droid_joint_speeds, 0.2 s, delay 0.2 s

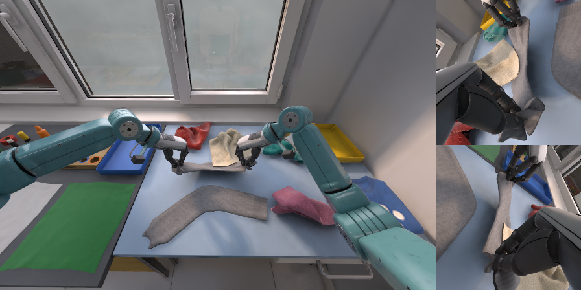R joints 60 16 -27 88 58 -91 -34, 586 -99 794, 0 0 -100, 34 94 0, 0, tips 17 39 125, 23 52 126, 5 52 125. L joints 86 44 -76 95 83 -55 -12, 585 137 791, 1 0 -100, -50 86 0, 1, tips 14 -34 126, 20 -50 125, 4 -50 126. Torso joints 163. Base. Head 0 43. Camera 217 0 1220, 73 0 -68, 0 -100 0

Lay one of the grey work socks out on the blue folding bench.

[-0.12, 0.07, 0.02, 0.32, 0.08, -0.12, 0.12, 1.00, 0.000, 0.000, 0.000, 0.000, 0.000, 0.000, 0.000, 0.000, 0.000, -0.06, 0.27, 0.01, 0.60, -0.31, -0.01, 0.53, 1.00, 0.000, 0.000, 0.000, 0.000, 0.000, 0.000, 0.000, 0.000, 0.000, 0.000, 0.000, 0.000, 0.00, 0.00, 0.00]
